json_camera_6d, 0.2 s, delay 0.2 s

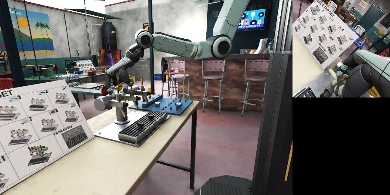R -125 -17 764, 3 97 25, -99 -1 17, 22, tips 18 34 148, 31 75 149, 8 75 150, -14 52 68. Base. Camera 1149, -4 -97 -25
{"arm": {"position": [-0.125, -0.017, 0.764], "rotation": [-0.166, 0.248, -0.954, -0.986, -0.008, 0.169], "gripper": 0.022, "thumb": [0.018, 0.034, 0.148], "index": [0.031, 0.075, 0.149], "middle": [0.008, 0.075, 0.150], "ring": [-0.014, 0.052, 0.068]}, "base": [0.000, 0.000, 0.000]}

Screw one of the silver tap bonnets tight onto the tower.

{"arm": {"position": [-0.127, -0.017, 0.759], "rotation": [-0.267, 0.251, -0.931, -0.963, -0.034, 0.267], "gripper": 0.007, "thumb": [0.024, 0.061, 0.139], "index": [0.029, 0.063, 0.145], "middle": [0.008, 0.061, 0.144], "ring": [-0.014, 0.052, 0.068]}, "base": [0.000, 0.000, 0.000]}
